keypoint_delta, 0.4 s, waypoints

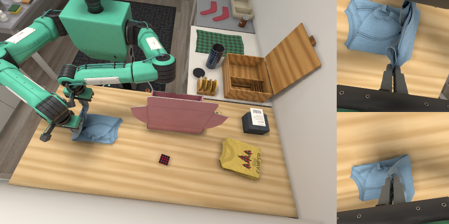R -392 720 265, -9 100 1, -99 -9 11, 4. L -373 721 401, -10 99 -4, -99 -9 11, 4. Base. Camera 888, 6 89 46, 100 -7 0

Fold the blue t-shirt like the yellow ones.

R547516495494499501503499500 L546516495504500499495500500 B500500500
